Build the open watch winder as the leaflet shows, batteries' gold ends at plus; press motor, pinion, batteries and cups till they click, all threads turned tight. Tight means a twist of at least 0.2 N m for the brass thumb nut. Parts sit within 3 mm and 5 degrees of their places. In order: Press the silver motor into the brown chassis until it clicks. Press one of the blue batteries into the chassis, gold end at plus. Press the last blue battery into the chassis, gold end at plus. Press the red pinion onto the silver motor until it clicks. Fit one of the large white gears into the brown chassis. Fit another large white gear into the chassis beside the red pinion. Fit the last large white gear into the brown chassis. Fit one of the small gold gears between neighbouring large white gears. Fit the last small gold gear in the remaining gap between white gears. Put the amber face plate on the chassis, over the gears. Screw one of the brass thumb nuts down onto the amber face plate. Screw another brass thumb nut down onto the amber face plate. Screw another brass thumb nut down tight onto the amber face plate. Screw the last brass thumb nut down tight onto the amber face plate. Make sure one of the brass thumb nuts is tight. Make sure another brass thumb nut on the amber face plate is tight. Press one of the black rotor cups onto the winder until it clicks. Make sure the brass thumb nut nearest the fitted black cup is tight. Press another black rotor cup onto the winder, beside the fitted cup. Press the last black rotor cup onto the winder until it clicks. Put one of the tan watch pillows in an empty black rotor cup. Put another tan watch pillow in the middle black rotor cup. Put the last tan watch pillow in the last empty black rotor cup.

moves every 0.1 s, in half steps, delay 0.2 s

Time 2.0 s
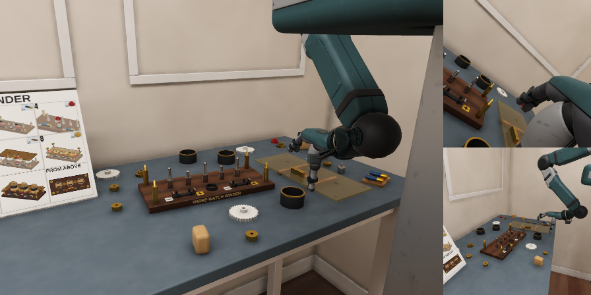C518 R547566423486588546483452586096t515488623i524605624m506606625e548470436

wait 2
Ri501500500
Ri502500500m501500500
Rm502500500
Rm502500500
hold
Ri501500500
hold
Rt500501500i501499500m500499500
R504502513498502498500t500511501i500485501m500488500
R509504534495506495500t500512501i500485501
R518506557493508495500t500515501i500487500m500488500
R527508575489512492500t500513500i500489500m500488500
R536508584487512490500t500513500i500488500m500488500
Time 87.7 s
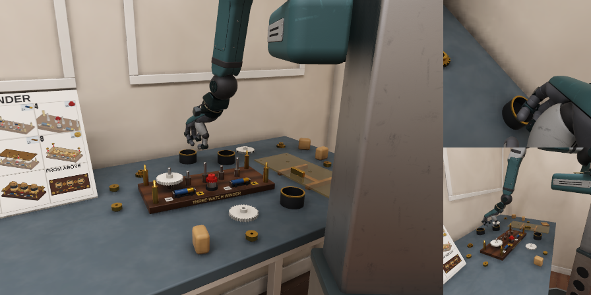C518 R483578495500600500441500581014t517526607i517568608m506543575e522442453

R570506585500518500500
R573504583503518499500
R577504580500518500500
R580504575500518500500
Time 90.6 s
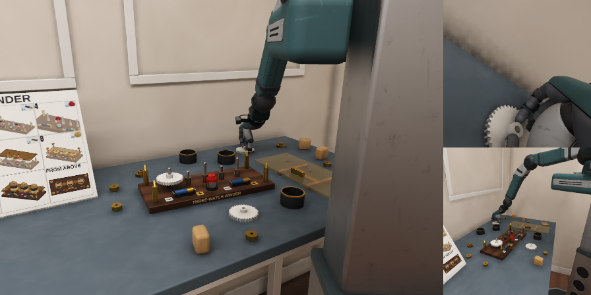C518 R523594539500600501473499596007t518530607i518563608m506543575e547468466

Rt500499499i500499499m500500499
Rt500502498i501497498m500500497
Rt500504497i501494497
Ri501495498m500500497
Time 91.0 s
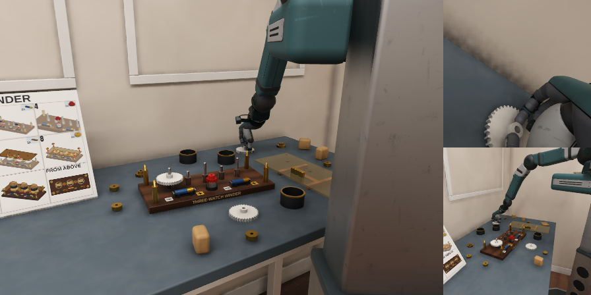C518 R523594539500600501473499596007t518530607i518561608m507543574e547468466

Rt501505498i501494498m500500497
Rt501503499i501496499m500500497
Rt500501499i500497499m500500497
Rt500501499m500500497
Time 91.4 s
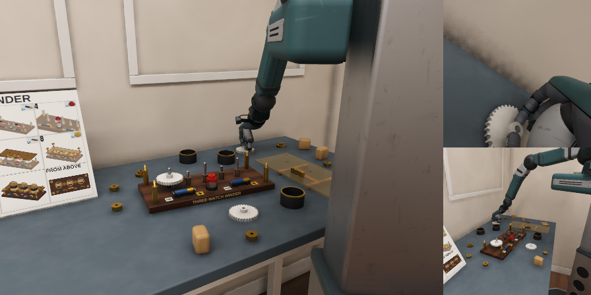C518 R523594539500600501473499596004t518532606i518560608m507543570e547468466

hold
hold
hold
hold
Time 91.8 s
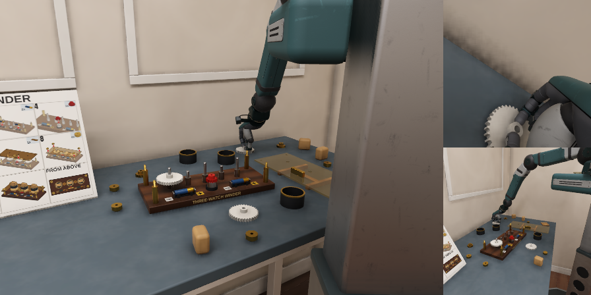C518 R523594539500600501473499596005t518532606i518560608m507543567e547468466

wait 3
R500476500
R500448500
R499424497
R494414490498498499500
R474422468498492499500
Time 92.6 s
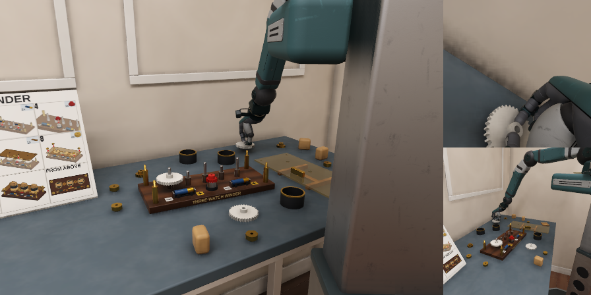C518 R523585539499600501473499596005t518532606i518560608m507543567e547458467

R453442445500488500500t500502499i501496498m500501499
R441468427500486500500t500503499i501495498
R437488418500484500500m500501498
R438498412498484499500t500504498i501494498m500501498
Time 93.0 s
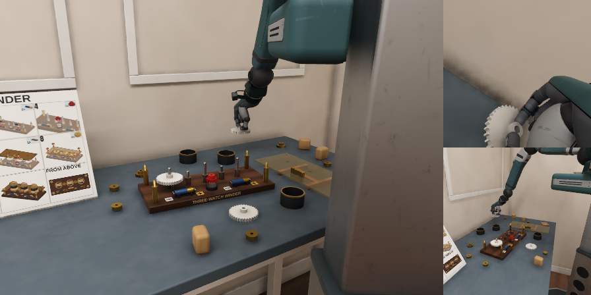C518 R515572528500600501466499594005t518532607i518560608m507544566e542442463

R442498410498484499500t501505497i501494497m500500498
R444498406500482500500t501504497m500500498
R449496404500482500500t501503498i501495497
R453498402500482500500
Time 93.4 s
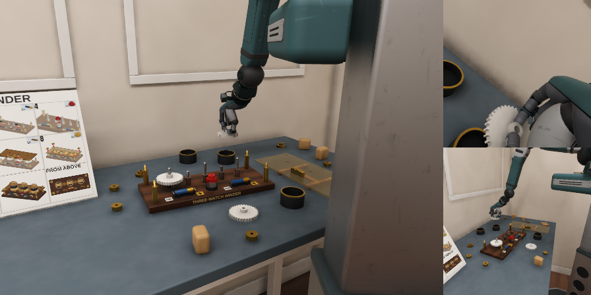C518 R503572509500600501454499589005t518532607i518559608m507545564e533436458

R458498402499482502500t500502499i501496498m500500501
R461498399497482501500t500503498
R465496397497482501500i501495498
R471498393500482500500t500504497i501494497m500500499
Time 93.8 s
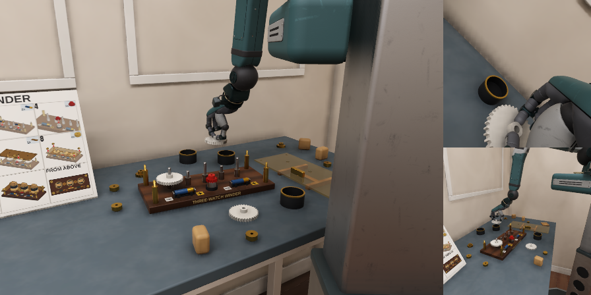C518 R494571488500600501443499582005t518532607i518560608m507545564e524432451

R477498395500480500500
R484496400500482500500t500503498
R488500409499484502500t500504498
R493510433500488500500
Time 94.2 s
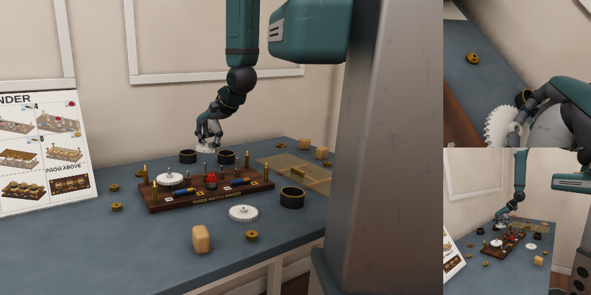C518 R490570467499600502432498573005t518532607i519560608m507545563e516430444

R495520459498492499500t500503498
R497516480i500495497
Rt500501499i500497498m500500501
R499500497m500500502
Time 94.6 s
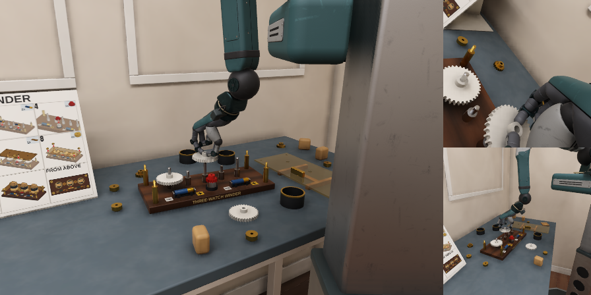C518 R489573457499600501427499569005t518532607i518560608m507545563e511432441

Rm500500503
hold
hold
R500500500501496498500
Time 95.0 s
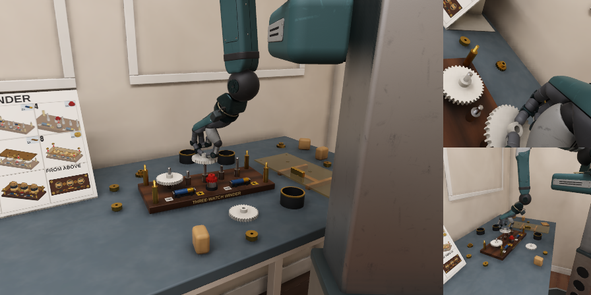C518 R489573456499600501427499569005t518532607i518560608m507545565e511433440

R501504498503492495500
R498506499501492494500
R498508499500494496500
R500510500
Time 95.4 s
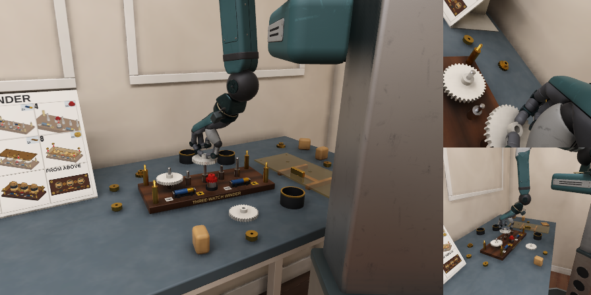C518 R489574456502600502425501566005t518532607i518560608m507545566e511433440

R502510501
R502510501
R500510500
R500510500
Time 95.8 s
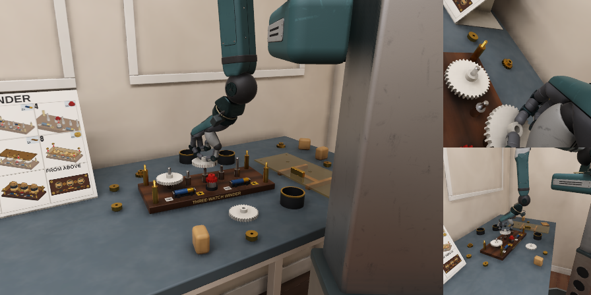C518 R489576456503600502424501565005t518532607i518560608m507545566e510435441

R500510500
R500510500
R500510500
R500510500
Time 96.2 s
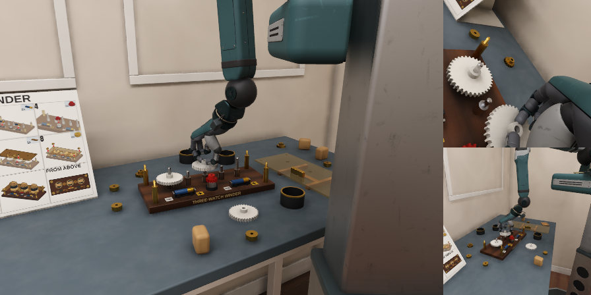C518 R489578456503600502424501565005t518532607i518560608m507545566e510437441

R500510500
R500510500
R502510501
R502510501
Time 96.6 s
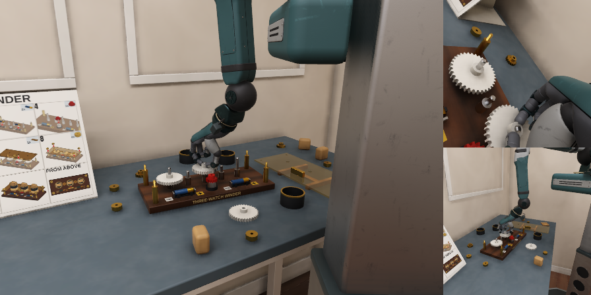C518 R489581456503600502424501565005t518532607i518560608m507545566e509439441

R500510500
R500510500
R500508500
R500506500
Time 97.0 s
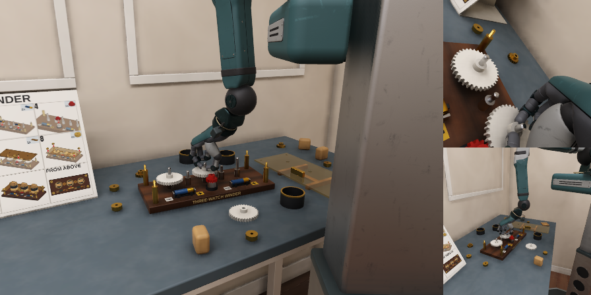C518 R489583456503600502424501565005t518532607i518560608m507545566e509442442

R500504500
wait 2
Ri500498500
Rt500500501i500499500
Rt500498500i500502500
Rt500495501i500504500
Rt499493500i499507500m500499502
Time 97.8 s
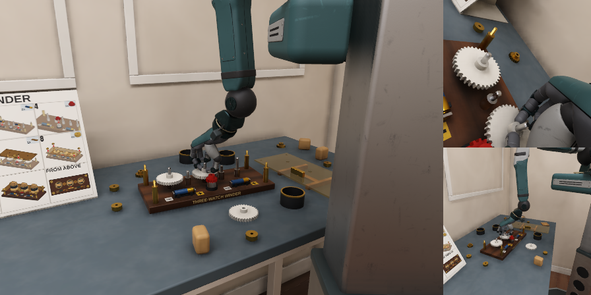C518 R489584456503600502424501565006t518531607i518561608m507545566e509443442

Ri499507500m500499505
Rt499498499m500500506
Rt500501499i499503500m500500506
Ri500501500m500499504
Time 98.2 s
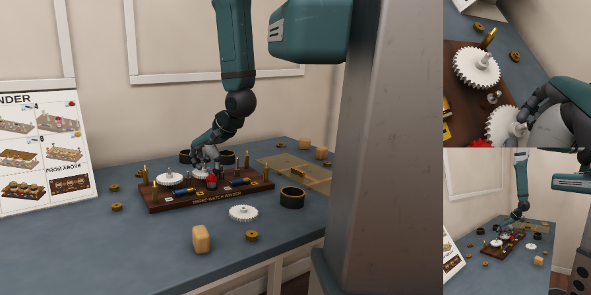C518 R489584456503600502424501565016t517525607i517568608m507544570e509443442

Ri500499500m499500503
hold
hold
R504482502
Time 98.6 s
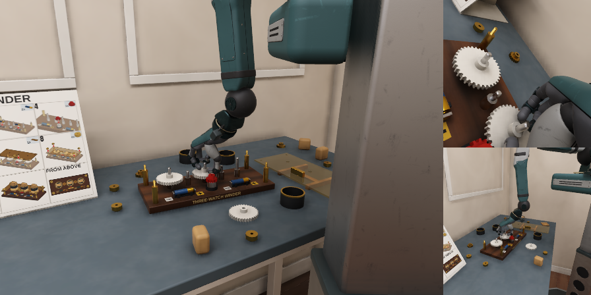C518 R489584456503600502424501565014t517526606i517568608m506544574e509443442

R512466504500502500500
R530462512500508500500
R548464521500514500500
R561466526500516500500
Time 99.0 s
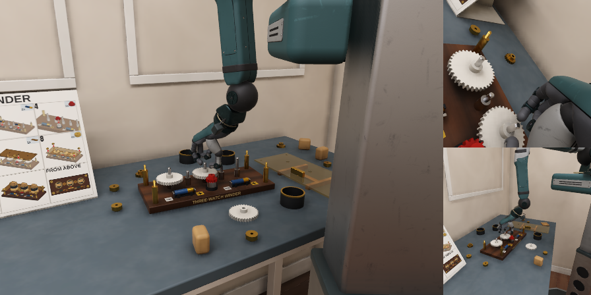C518 R492578457503600502426501567014t517526606i517568608m506544574e511437443

R568470525500518500500
R566474522500518500500
R552478517500514500500
R531486510
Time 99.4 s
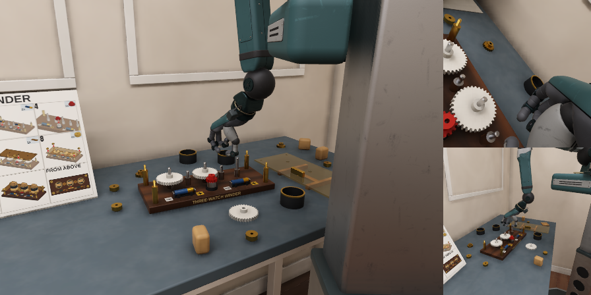C518 R505572462503600501435501576014t517526606i517568608m506544574e520431448

R513496505
R504500502
R502500501500500500500
hold
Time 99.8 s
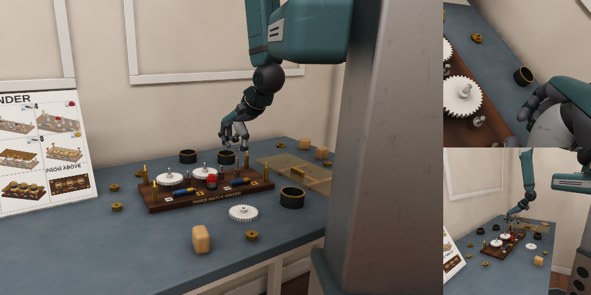C518 R509570463503600502437501578014t517526606i517568608m506544574e523429449

B500500503
B500500508
B500500515
B500500521
B500500526
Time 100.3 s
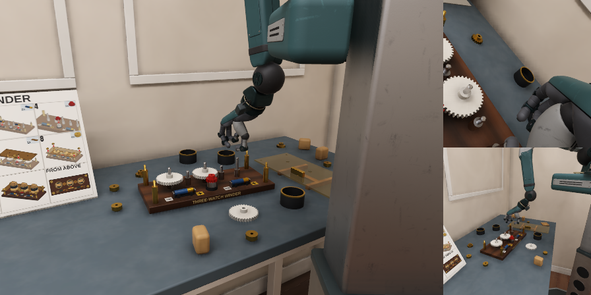C518 R507570462503600502436501577014t517526606i517568608m506544574e521429448

R498500499 B500500532
B500500538
B500500543
B500500548
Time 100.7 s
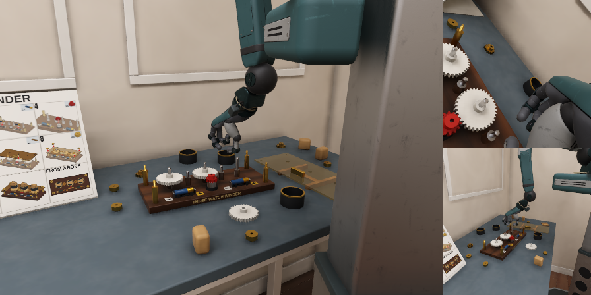C518 R499570457503600502430501571014t517526606i517568608m506544574e514429443

B500500552
B500500557
B500500562
B500500566
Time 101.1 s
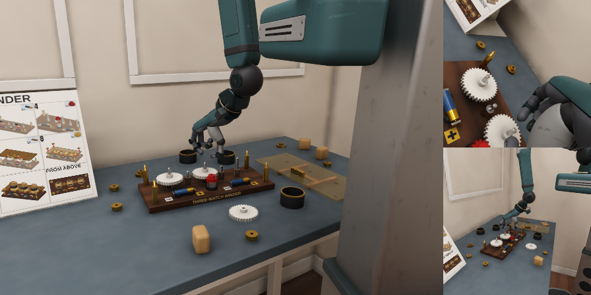C518 R487570445503600502420501560014t517526606i517568608m506544574e503429434

B500500569
B500500573
B500500576
R501500497 B500500578
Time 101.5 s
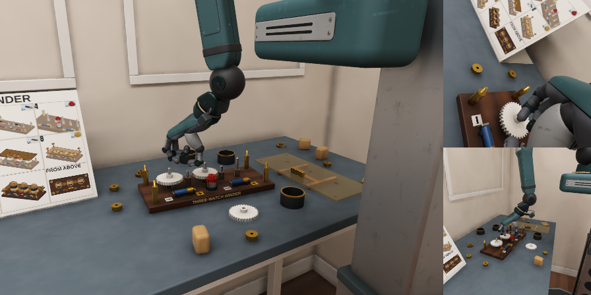C518 R474570427502600503410501543014t517526606i517568608m506544574e491429419

B500500581
B500500583
B499500584
B499500586
